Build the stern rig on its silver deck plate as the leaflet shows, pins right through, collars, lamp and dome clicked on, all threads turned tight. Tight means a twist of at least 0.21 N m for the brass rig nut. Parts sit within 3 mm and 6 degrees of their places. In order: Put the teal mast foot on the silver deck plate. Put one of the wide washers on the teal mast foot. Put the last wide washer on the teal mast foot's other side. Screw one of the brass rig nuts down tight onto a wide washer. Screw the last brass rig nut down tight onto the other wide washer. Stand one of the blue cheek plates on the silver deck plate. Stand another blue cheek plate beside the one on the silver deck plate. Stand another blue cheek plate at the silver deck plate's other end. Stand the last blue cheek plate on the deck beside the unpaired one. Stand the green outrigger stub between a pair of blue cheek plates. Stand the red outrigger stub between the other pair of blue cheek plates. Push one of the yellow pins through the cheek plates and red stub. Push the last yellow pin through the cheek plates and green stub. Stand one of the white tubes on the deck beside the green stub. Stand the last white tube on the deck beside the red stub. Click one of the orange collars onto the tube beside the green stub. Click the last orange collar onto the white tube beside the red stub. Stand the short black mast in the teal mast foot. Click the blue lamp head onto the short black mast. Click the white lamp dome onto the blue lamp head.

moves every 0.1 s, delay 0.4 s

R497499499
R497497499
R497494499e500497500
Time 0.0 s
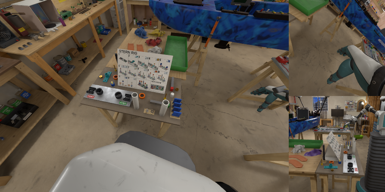C556 R655613320500600500534500594096t515488623i521606624m504606625r487607622l472604602e618517238 E520556

R497492499e501495500
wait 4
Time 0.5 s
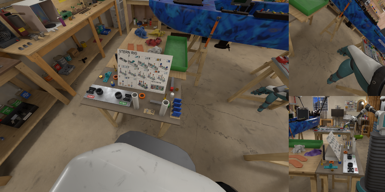C556 R655613320500600500534500594096t515488623i521606624m504606625r487607622l472604602e617517238 E520556

hold
hold
E493499
E471496
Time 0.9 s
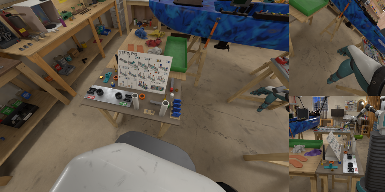C556 R655613320500600500534500594096t515488623i521606624m504606625r487607622l472604602e618517238 E520556

E439491
E405486
E377482
E359480
E355480
E365481
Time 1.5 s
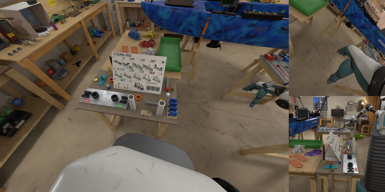C555 R646613334500600500525500597096t515488623i521606624m504606625r487607622l472604602e616517249 E515555

E387484
E420488
hold
hold
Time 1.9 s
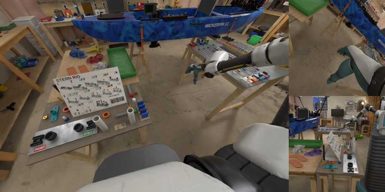C551 R572615394500600500471500596096t515488623i521606624m504606625r487607622l472604602e590518306 E483550

hold
hold
hold
hold
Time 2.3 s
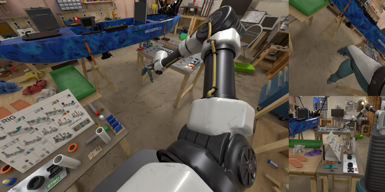C547 R502616408500600500436500577096t515488623i521606624m504606625r487607622l472604602e553520335 E460547

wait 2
R500497498
R502495500501501500500
R504492501502502501500
R507490502502502502500
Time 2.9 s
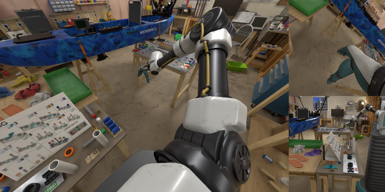C547 R498616408500600500434500575096t515488623i521606624m504606625r487607622l472604602e551520336 E459547

R509487503502502502500
R510485504502503502500
R511483504503504503500
R513481505503504503500
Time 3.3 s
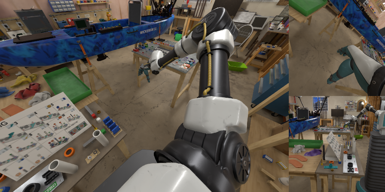C547 R499614409499600501435499576096t515488623i521606624m504606625r487607622l472604602e553520336 E459547

R515480506503505503500
R515479506503505504500
R516480505503505505500
R516479504503505506500
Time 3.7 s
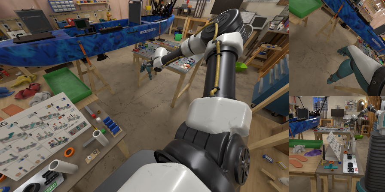C547 R503609412496600505439494579096t515488623i521606624m504606625r487607622l472604602e559520333 E459547

R515480503503505506500
R513480502502504506500
R512482502502504507500
R510484502502504507500
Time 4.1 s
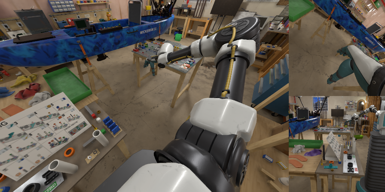C547 R509601415490599509445487582096t515488623i521606624m504606625r487607622l472604602e569524330 E459547

R510488501502504507500
R510493502501505506500
R510502503500505505500
R511510504499506504500e504546498
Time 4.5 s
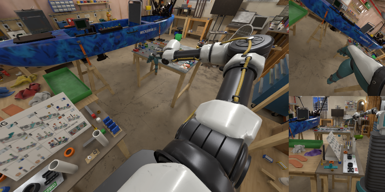C547 R515593417481597513452479585096t515488623i521606624m504606625r487607622l472604602e580532325 E459547

R509517504499506503500e500553498
R506522503498506501500
R502527502497506500500
R498529500496505500500
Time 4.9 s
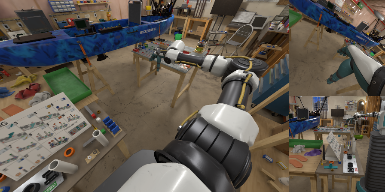C547 R519592419474595515459475588096t515488623i521606624m504606625r487607622l472604602e586548323 E459547

R495532499495505499500
R491531498495504497500
R485527499496502496500
R477520500497500496500
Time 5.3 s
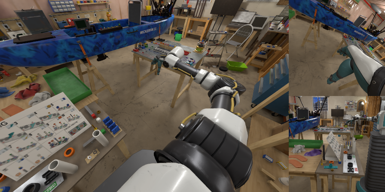C547 R521602421473595514468477592096t515488623i521606624m504606625r487607622l472604602e584569322 E459547

R470513500498498496500
R464506500499497496500
R460502498499496496500
R456497496499495496500
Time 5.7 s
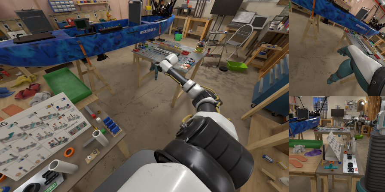C547 R517615420477597509471485594096t515488623i521606624m504606625r487607622l472604602e573588322 E459547

R454494494499494496500
R451490492499494496500
R452486490499493496500
R452483488499493496500
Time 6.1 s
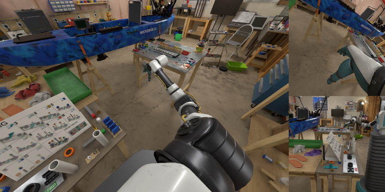C547 R503618420482598506466488593096t515488623i521606624m504606625r487607622l472604602e553599325 E459547

R453480487499492496500
R455478485499492496500
R458477484500493496500
R461477483500493496500
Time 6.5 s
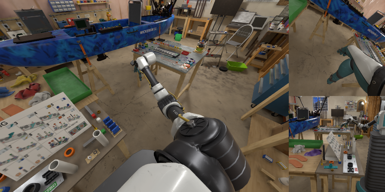C547 R484614417487599502457492590096t515488623i521606624m504606625r487607622l472604602e532602327 E459547

R464477483500493496500
R469477484500493497500
R473478484500494497500
R477480485500495497500
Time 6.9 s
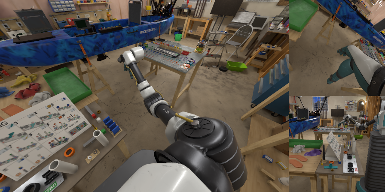C547 R464605411493600500446496584096t515488623i521606624m504606625r487607622l472604602e509597328 E459547

R481483487500496498500
R485486489500497498500
R488488492501497499500
R492492493
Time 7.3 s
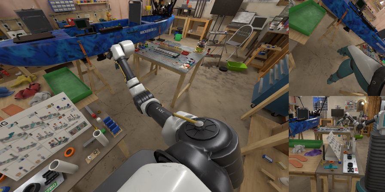C547 R454598406498600500440499580096t515488623i521606624m504606625r487607622l472604602e500593327 E459547

hold
hold
hold
hold
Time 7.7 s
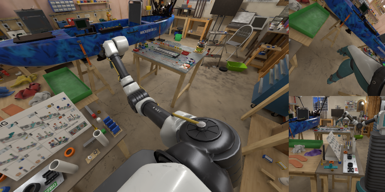C547 R448593403500600500436500577096t515488623i521606624m504606625r487607622l472604602e493589326 E459547

R499498498
R499496497
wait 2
R500498498
hold
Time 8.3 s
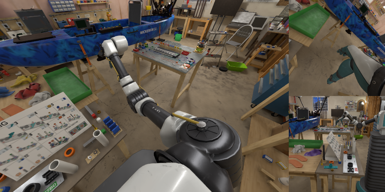C547 R448593402500600500436500577096t515488623i521606624m504606625r487607622l472604602e492589325 E459547

hold
B500500501
B501502506
R500498498 B502506515
B503510526
R497498497500500499500 B504513536
B505516545
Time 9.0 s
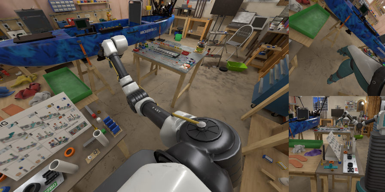C547 R448592402500600500436500577096t515488623i521606624m504606625r487607622l472604602e492589325 E459547

B506519553
B507522560
B507525567
B508527573
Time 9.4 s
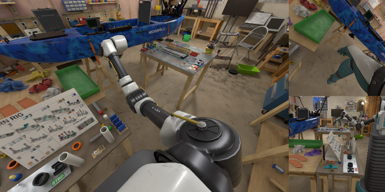C547 R447592401500600500436500577096t515488623i521606624m504606625r487607622l472604602e493589325 E459547

B508529578
B508530581
B508530582
B509531584
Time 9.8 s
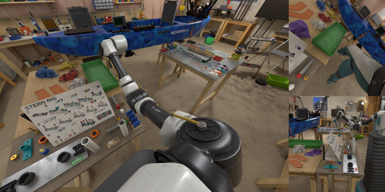C547 R447592401500600500436500577096t515488623i521606624m504606625r487607622l472604602e495589325 E459547

B509531584
B508531582
B508530580
B508528575
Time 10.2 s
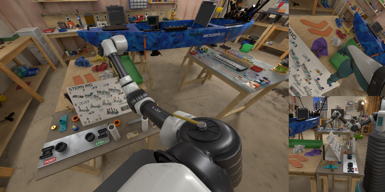C547 R448592401500600500436500577096t515488623i521606624m504606625r487607622l472604602e497589326 E459547

B507525569
B506523564
B506521557
B506518549
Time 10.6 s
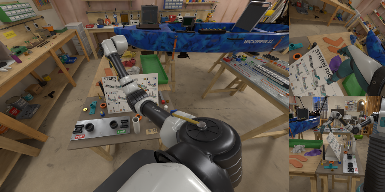C547 R448592401500600500436500577096t515488623i521606624m504606625r487607622l472604602e496589326 E459547

B505515541
B503511531
B502507520
B501504511
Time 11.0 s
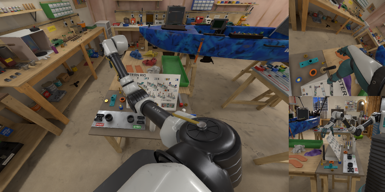C547 R448592402500600500436500577096t515488623i521606624m504606625r487607622l472604602e495589326 E459547

hold
hold
hold
hold
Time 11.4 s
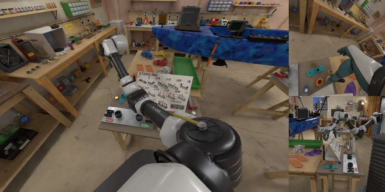C547 R448592402500600500436500577096t515488623i521606624m504606625r487607622l472604602e494589326 E459547

hold
hold
hold
hold
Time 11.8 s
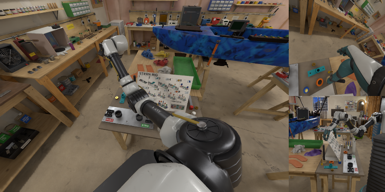C547 R448592402500600500436500577096t515488623i521606624m504606625r487607622l472604602e492589325 E459547

hold
hold
Ri501500500r500489501l500498501
Ri502500500m501500500r500458494l502476507
Rm502500500r502436467l506446496
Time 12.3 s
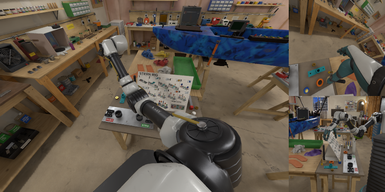C547 R448592402500600500436500577096t515488623i521606624m504606625r487607622l472604602e492589325 E459547

Ri502500500m502500500r503448447l507438468
Rr502477454l504461454
Rr501497475l502488462
Rr500500493
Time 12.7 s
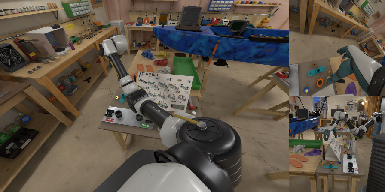C547 R448592402500600500436500577096t515488623i522605624m504606625r487579621l473590608e492589325 E459547

Rt500501500i500499500m500499500r500500497
R499504499t500512501i500485501m500488500l500500498
R499514500r500500499
R500526500t500514501i500487500m500488500
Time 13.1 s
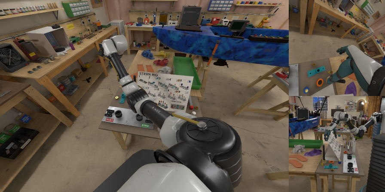C547 R448592402500600500436500577096t515488623i524605624m506606625r490540568l479539562e492589325 E459547

R501536501t500512500i500489500m500488500
R502544501t500513500i500489500m500488500
R502553500t500506500i500495500m500488500
R502556499t500505500i500496500m500495500
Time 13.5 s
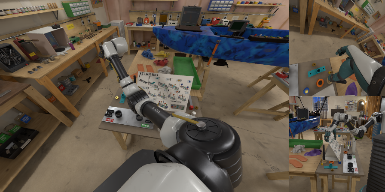C547 R447596402500600500436500577080t515499624i524591625m506596625r490540566l478539560e492590325 E459547

R502559499t500499500i500499500m501500500
R502557499t501518498i499490499m500493498r500500498l501500498
R501555500t500503500i500499500m500498500r500501500l501500500
R501547500t501520497i499490499m500489498r500500499l501500499
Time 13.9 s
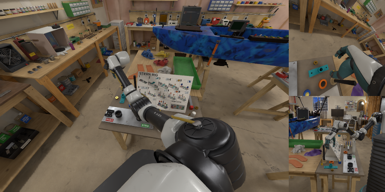C547 R448616403500600500436500577056t515511624i524581625m506582625r490540566l478539560e496598321 E459547

R501540499t499494501i500504501m500502501r500500501l500500501
R501528498501501501500
R501521498i501506500
R501510498t500495500
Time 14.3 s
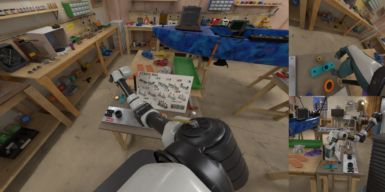C547 R449639404500600500436501577043t516520624i523576625m506578625r490540565l479539559e500606317 E459547

hold
R500499499
R500498499
hold
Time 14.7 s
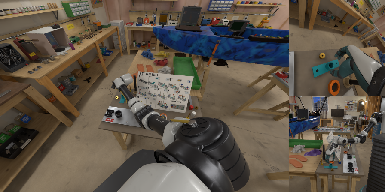C547 R449651404500600500437500577049t515515625i524579625m506579625r490540566l479539560e501609314 E459547

hold
R500499499
R500507499500500499500
R500515499
R499518499
R499516499500500500500
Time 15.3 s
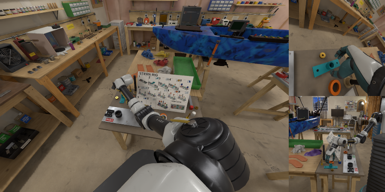C547 R449652404499600500437499577050t515514624i524579625m506579625r490540566l479539560e501609314 E459547

R500513499
R501510499
R500505499
hold
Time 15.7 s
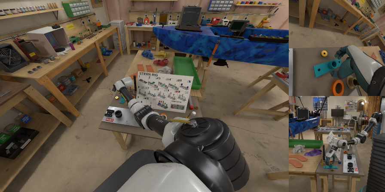C547 R449658404500600500437500577050t515514624i524579625m506579625r490540566l479539560e501608314 E459547

hold
Rt500506500i500495500m500495500
hold
Rt500506500i500495500m500495500
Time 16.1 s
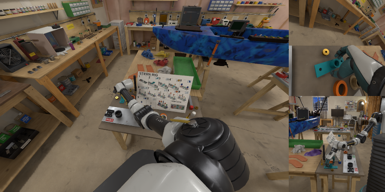C547 R449662404500600500436500577050t515514624i524579625m506579625r490540566l479539560e500608314 E459547

Rt500505500i500496500m500495500
Rt500504500i500496500m500495500
Rt500504500i500496500m500495500
Rt500504500i500496500m500495500
Rt500505500i500496500m500495500
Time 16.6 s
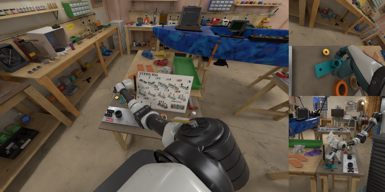C547 R449662404500600500437500577040t515519624i524575625m506574625r490540566l479539560e500608315 E459547

Rt500505500i500496500m500495500
Rt500500499i500496500m500499500
Ri500496500
Rt500506499i499499500m500497499
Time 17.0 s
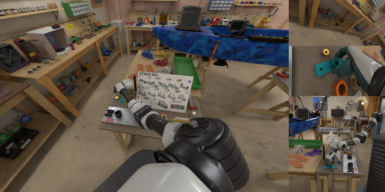C547 R449662404500600500437500577031t515524625i524570625m506568625r490540566l479539560e500608315 E459547

Rt501516497i499497499m500493498r500500498l500500498
Rt502519496i499495498m500492497r500500497l501500497
hold
Ri499493498m500491497r500500497l501501497
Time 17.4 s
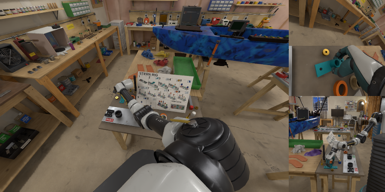C547 R449662404500600500437500577027t515524624i524565625m506566626r490540566l479539560e500608314 E459547

Rt501516496r500500497
Ri499492498l500500498
Rt501517495m499490496r500500497l500500498
Rl500500498
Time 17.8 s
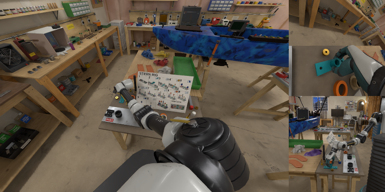C547 R449662404500600500437500577024t516527624i524566625m506566626r490540563l479539557e500608314 E459547

R500493498t501518495r500501497l500501498
R500485497l500501498
R499477492i499491498m500490496r500501498l500501498
R498471484500501500500t501519495r500501498
R496470476500501499500t501521493i498490497m500488495l500501499
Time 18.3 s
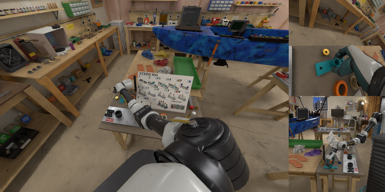C547 R449662404500600500437500577024t516527624i524566625m506566625r490540559l479540554e500608314 E459547

R496470474500502499500r499501499
R496476476r499502499
R498482482500501500500
R499488489500501500500
